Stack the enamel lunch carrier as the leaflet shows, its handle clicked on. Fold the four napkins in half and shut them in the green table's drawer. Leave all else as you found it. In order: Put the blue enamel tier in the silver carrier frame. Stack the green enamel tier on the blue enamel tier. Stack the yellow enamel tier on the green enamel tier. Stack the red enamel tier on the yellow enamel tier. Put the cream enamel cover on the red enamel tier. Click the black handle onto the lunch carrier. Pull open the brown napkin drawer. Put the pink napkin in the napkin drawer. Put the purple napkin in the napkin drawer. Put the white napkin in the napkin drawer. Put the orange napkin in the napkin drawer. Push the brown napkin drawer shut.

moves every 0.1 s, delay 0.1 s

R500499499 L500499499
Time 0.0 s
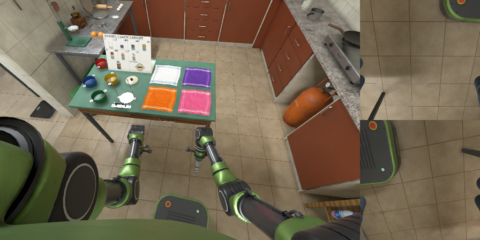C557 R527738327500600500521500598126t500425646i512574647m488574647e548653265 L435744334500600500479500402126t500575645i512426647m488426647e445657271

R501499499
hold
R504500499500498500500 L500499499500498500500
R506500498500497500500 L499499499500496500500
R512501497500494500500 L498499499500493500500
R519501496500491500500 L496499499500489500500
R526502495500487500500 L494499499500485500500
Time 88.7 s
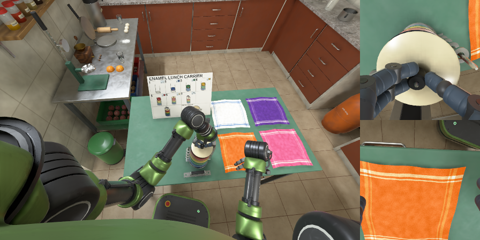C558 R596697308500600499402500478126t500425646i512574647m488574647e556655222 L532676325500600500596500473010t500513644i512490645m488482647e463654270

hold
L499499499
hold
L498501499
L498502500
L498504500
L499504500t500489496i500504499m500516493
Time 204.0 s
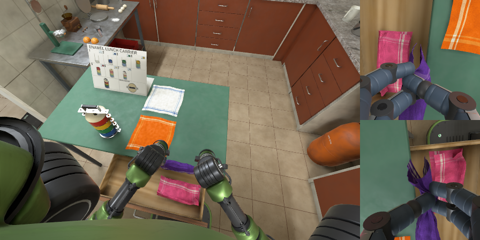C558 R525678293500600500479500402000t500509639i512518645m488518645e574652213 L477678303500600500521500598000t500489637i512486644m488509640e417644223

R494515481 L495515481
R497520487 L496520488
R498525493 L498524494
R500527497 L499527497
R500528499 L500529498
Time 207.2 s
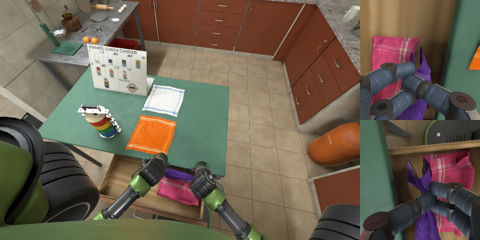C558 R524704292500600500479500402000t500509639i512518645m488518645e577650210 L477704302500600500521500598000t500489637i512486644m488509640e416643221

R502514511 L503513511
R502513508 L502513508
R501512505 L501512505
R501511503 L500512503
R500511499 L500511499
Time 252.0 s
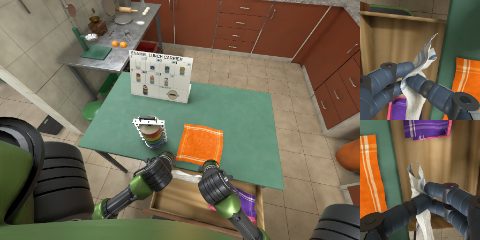C558 R527679282500600500478500402000t500504638i512513644m488515645e578650204 L484679292500600500521500598000t500494639i512485645m488483644e408647233

R501501500 L501501500
R500504500 L500503500
R500507499 L500507500
R501512499 L500513499
R501518499 L501518499
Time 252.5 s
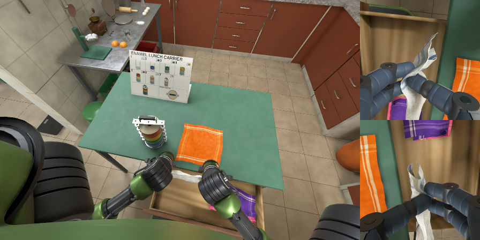C558 R527681282500600500478500402000t500504638i512513644m488515645e578650203 L484681292500600500521500598000t500494639i512485645m488483644e408647233

R502524499 L502523499
R502528499 L502527499
R502530499500501500500 L502530500500501500500
R502530499 L502531500
R502529500 L502530501
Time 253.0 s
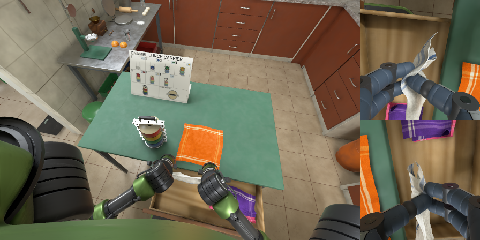C558 R528691282500600500478500402000t500504638i512513644m488515645e580649201 L485691291500600500522500598000t500494639i512485645m488483644e406646233

R503528501 L502528502
R503525505 L503525505
R503522508 L503522508
R503519511 L503519511
R503517513 L503516513
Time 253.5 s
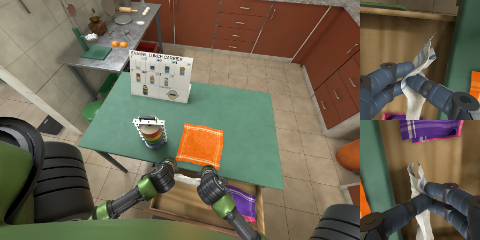C558 R529702284500600500478500403000t500504638i512513644m488515645e578649200 L486702293500600500522500597000t500494639i512485645m488483644e408647232

R503515513 L503514514
R503514513 L503514513
R503513511 L502513511
R502513509 L502513509
R501512506 L501512506
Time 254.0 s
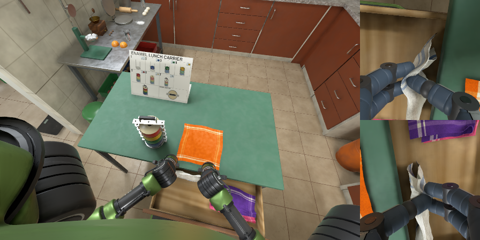C558 R530708289500600500478500403000t500504638i512513644m488515645e574650200 L487708299500600500522500597000t500494639i512485645m488483644e414649232

R501511503 L501512504
R500511500 L500511500
R500510497 L499510498
R499510494 L498510494
R499509492 L498509491
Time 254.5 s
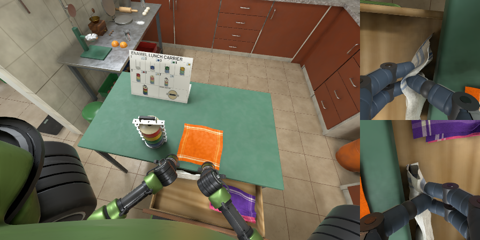C558 R530713290500600500478500403000t500504638i512513644m488515645e574650201 L487713300500600500522500597000t500494639i512485645m488483644e414649232

R498509490 L498509489
R498508489 L497508489
R498509488 L497509488
R498509487 L497509488
R497510486 L497510487
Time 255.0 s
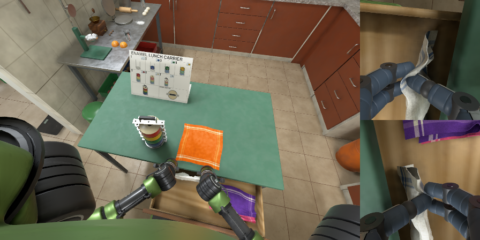C558 R529717285500600500478500403000t500504638i512513644m488515645e577649200 L486717295500600500522500597000t500494639i512485645m488483644e410648233

R497510486 L497510486
R497511485 L497511485
R497511485 L497511485
R497511485 L497511485
R497511485 L497511485
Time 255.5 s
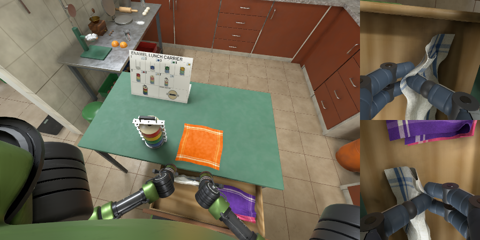C558 R528722280500600500478500403000t500504638i512513644m488515644e582648201 L485722290500600500522500597000t500494639i512485645m488483644e405646236

R497511485 L497511485
R497511485 L497511485
R497511485 L497511486
R497511485 L497511485
R497511486 L496511485
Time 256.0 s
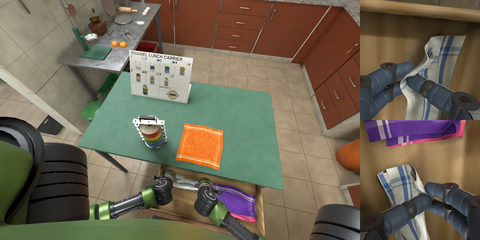C558 R527726273500600500478500403000t500504638i512513644m488515644e587647204 L484726284500600500522500597000t500494639i512485645m488483644e401645241

R497511485 L496511485
R497512485 L497511485
R497511485 L497511485
R497511486 L497512485
R497511486 L497511485
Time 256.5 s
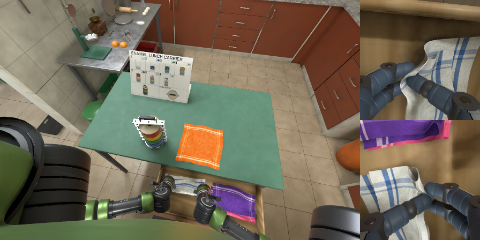C558 R525731267500600500478500403000t500504638i512513644m488515644e591647209 L482731277500600500522500598000t500494639i512485645m488483644e399645248

R497510486500500500500 L497511486
R498510487 L497509487
R498509488 L497508488
R498507489 L497507489
R498506491 L498506491
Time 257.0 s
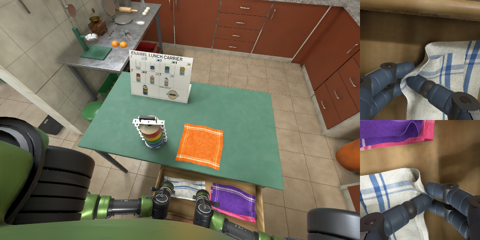C558 R524735262500600500478500403000t500504638i512513644m488515644e594647214 L481735272500600500522500598000t500494639i512485645m488483644e398645256

R498505492 L499505493
R499504494 L499504495
L499503496
R500501498 L499501497
Ri500479490
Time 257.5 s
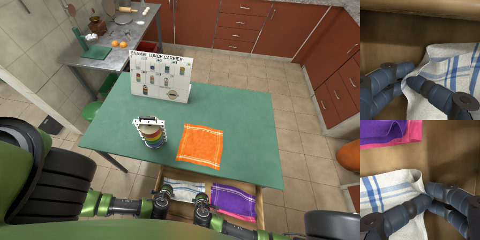C558 R523737259500600500478500403000t500504638i512513644m488515644e594647217 L480737269500600500522500597000t500494639i512485645m488483644e399645259

R500500499
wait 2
Rt500517488i500481491m500478490 Lt500481486i500523490m500520492
Rt500500499i500493497m500490496 Lt500500497i500511496m500510497
Rt500479506i500506502m500504501 Lt500523505i500496501m500498502
Rt500471507i500511503m500509502 Lt500531506i500490502m500493502
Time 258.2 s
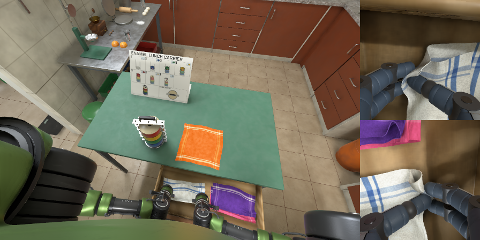C558 R523737259500600500478500403000t500501639i512513644m488514644e594647217 L480737269500600500522500598000t500498640i512487645m488485644e399645260

Rt500469507i500513503m500512503 Lt500532506i500488502m500490503
Rt500484503i500508502m500508502 Lt500517502
Rt500495500i500503500m500503500 Lt500505500i500497500m500497500
Rt500501500 Lt500499500
hold
hold
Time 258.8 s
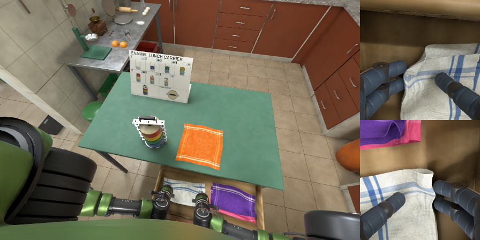C558 R523737259500600500478500403033t500474646i512524646m488524646e594647217 L480737269500600500522500598032t500525645i512476646m488476646e399645260

R500499500 L500499500
R500497500 L500497500
R500493500 L500493500
R500489499 L500490499
R500486500 L500487500
R500485501 L501485501
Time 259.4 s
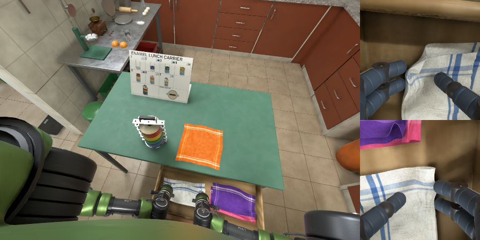C558 R523734259500600500478500403032t500475646i512524646m488524646e595647217 L480734269500600500522500598032t500525645i512476646m488476646e398644260

R501486504 L501486504
R502488506 L502487506
R502491509 L502490509
R503493512 L503492512
R503495513 L503495513
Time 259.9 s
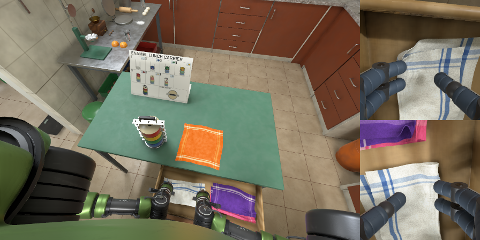C558 R524729262500600500478500403032t500475646i512524646m488524646e595646213 L481729272500600500522500597032t500525645i512476646m488476646e396644255

R503495513 L503496513
R502497510 L502497510
R501498507 L501498507
R501499504 L501499504
hold
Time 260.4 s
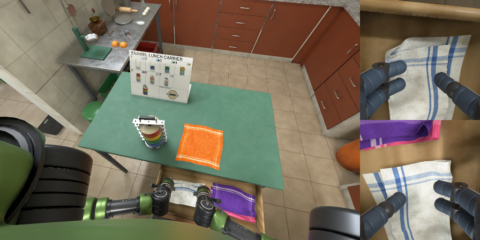C558 R525728266500600500478500403032t500475646i512524646m488524646e592646209 L482728276500600500522500597032t500525645i512476646m488476646e397644249

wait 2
R500501500
R500502501 L500502500
R500505503 L501505501
R500508505 L502509503
R501511506 L503512504
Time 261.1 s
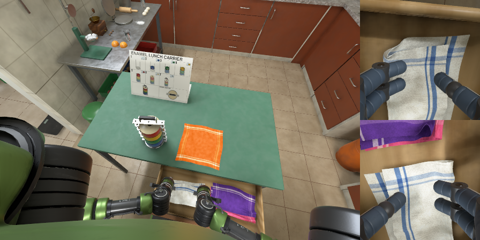C558 R525729267500600500478500403032t500475646i512524646m488524646e591647208 L482729276500600500522500598032t500525645i512476646m488476646e398644248

R501513507 L502513504
R501513507 L502513504
R501512506 L501512503
R501510504 L501510502
R500508502 L501508501
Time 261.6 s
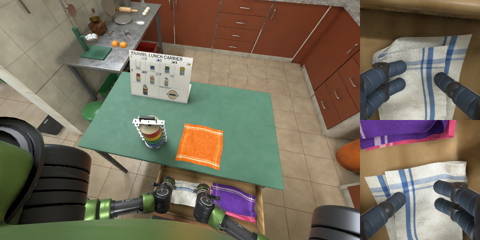C558 R525734270500600500478500403032t500475646i512524646m488524646e588648207 L483734278500600500522500597032t500525645i512476646m488476646e401646247

R500507501 L501506501
R499506500 L500505500
R500505500 L499505500
R500505500 L500504500
L500503500
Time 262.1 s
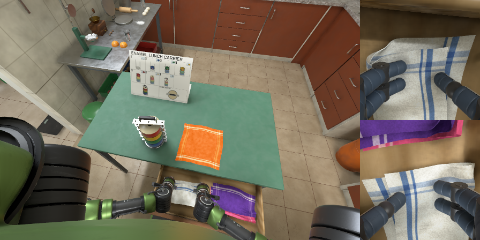C558 R525737270500600500478500403032t500475646i512524646m488524646e587649208 L483737278500600500522500597032t500525645i512476646m488476646e402646247

R500502500
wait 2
R500501499
L500501500
R500501501 L500501501
R500501502 L500501502
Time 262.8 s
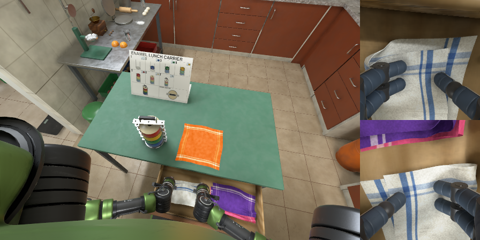C558 R525738270500600500478500403032t500475646i512524646m488524646e587649208 L483738279500600500522500597032t500525645i512476646m488476646e402646247

R500501504 L500500503
R500501504 L499500504
R500501505 L499499505
R501501505 L499499505
R501501505 L500499505
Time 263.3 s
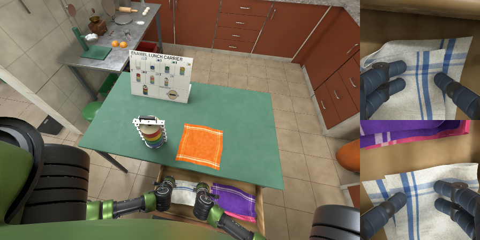C558 R525738272500600500478500403031t500476645i512524646m488524646e585649207 L483738280500600500522500598032t500525645i512476646m488476646e403647244

R501501504 L500500505
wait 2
Rt500498500
Ri500499500
Ri500499501
Rt500498501
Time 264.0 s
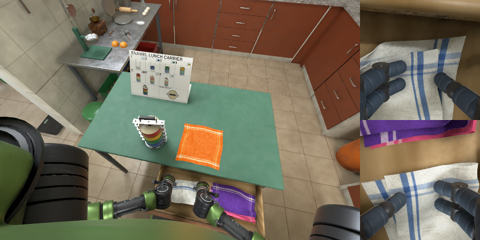C558 R526738273500600500477500403032t500475646i512524647m488524646e584649207 L483738282500600500522500597032t500525645i512476646m488476646e404647243

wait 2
R500501499
R499501496 L500501500
R499501493
R499501490 L499501499
R499501489t500501500i500501500 L499500498
R499501489 L499500497
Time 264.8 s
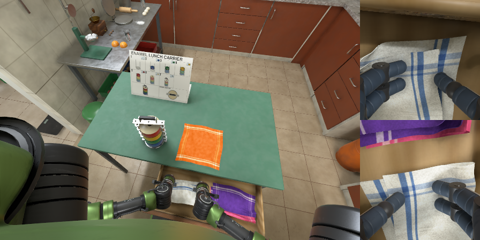C558 R525738271500600500478500403033t500473646i512523647m488524646e586649208 L483738281500600500522500598032t500525645i512476646m488476646e403647243

R499501489 L499500496
R499501489i500502500 L499500496
R499501491500500500500t500502500 L499500496i500500501
R499501494
hold
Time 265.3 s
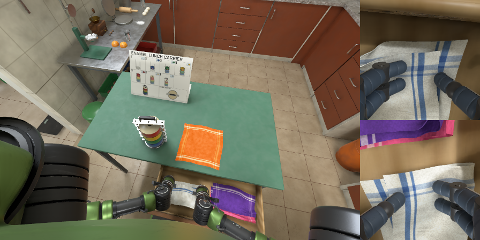C558 R525738267500600500478500403032t500474646i512523647m488524646e589648210 L483738280500600500522500597032t500525645i512477646m488476646e402646245

Rt500501499i500502499
Li500498500
hold
Ri500500501
Rt500502500m500499500 Li500498501
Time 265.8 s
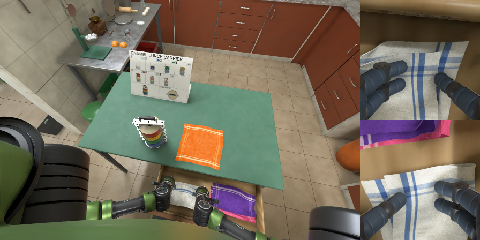C558 R524738267500600500478500403032t500475645i512525646m488524646e590648211 L483738280500600500522500598032t500525645i512477646m488476646e402646245

Rt500507498i500495499m500495499 Li500498501
R500499500t500514495i500490497m500489497 L500499500i500499500
R500497500t500515495i500488497m500488497 L500497500t500499500m500501500
R500493500t500495502i500502501m500503501 L500495500t500501500i500501500m500499500
R500492501t500489504 L500493500t500496499i500504499m500503500
R500492503t500490504i500505502m500506502 L500492500t500498500i500502500m500502500
